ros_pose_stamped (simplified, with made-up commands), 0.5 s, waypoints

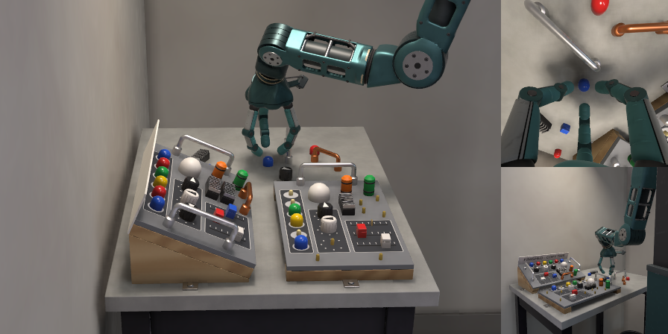R 478 -27 903, 0 0 -100, -55 84 0, 37, tips 0 -27 152, 24 14 152, -23 13 152. Base. Camera -84 1463 1546, 34 -85 -40, -93 -38 1
pose: {position: {x: 0.4776, y: -0.0268, z: 0.9032}, orientation: {x: 0.286, y: -0.958, z: -0.001, w: 0.001}}
gripper: {position: 0.0372}
thumb: {thumb_x: 0.0000, thumb_y: -0.0271, thumb_z: 0.1523}
index: {index_x: 0.0235, index_y: 0.0136, index_z: 0.1523}
middle: {middle_x: -0.0228, middle_y: 0.0132, middle_z: 0.1523}
base: {forward: 0.0000, left: 0.0000, turn_left: 0.000}

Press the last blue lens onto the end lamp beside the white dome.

pose: {position: {x: 0.4780, y: -0.0279, z: 0.8843}, orientation: {x: 0.286, y: -0.958, z: -0.001, w: 0.000}}
gripper: {position: 0.0266}
thumb: {thumb_x: 0.0000, thumb_y: -0.0209, thumb_z: 0.1523}
index: {index_x: 0.0195, index_y: 0.0116, index_z: 0.1523}
middle: {middle_x: -0.0188, middle_y: 0.0112, middle_z: 0.1523}
base: {forward: -0.0002, left: 0.0000, turn_left: 0.000}
